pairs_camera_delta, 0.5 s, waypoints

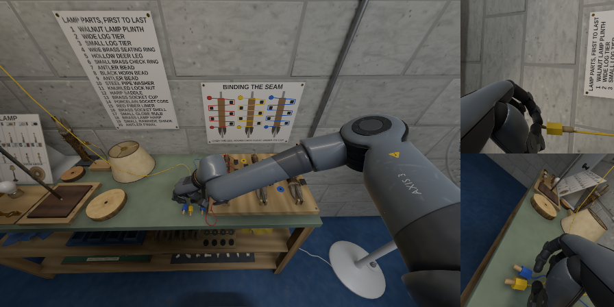R -153 179 574, 0 72 69, -98 -14 15, 4, tips 17 32 107, 25 61 109, 6 44 75, -13 40 67. L -561 -362 215, -59 -12 80, -45 87 -20, 0, tips 17 -39 108, 24 -50 109, 6 -44 69, -13 -41 61. Base. Head 0 40. Camera 1287, 0 -77 -64

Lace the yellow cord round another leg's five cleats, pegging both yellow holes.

R: position x=+3 y=+24 z=-10 rotation rx=-0.4 ry=-14.3 rz=-12.5 grip=-1 thumb thumb_x=+0 thumb_y=+0 thumb_z=+1 index index_x=+0 index_y=+0 index_z=+0 middle middle_x=+0 middle_y=+0 middle_z=+0 ring ring_x=+0 ring_y=+0 ring_z=+0 | L: position x=+0 y=+0 z=+0 thumb thumb_x=+1 thumb_y=-4 thumb_z=-2 index index_x=+0 index_y=+4 index_z=-2 middle middle_x=+0 middle_y=+0 middle_z=+0 ring ring_x=+0 ring_y=+0 ring_z=+1 | base forward=+0 left=+0 turn_left=+0.0
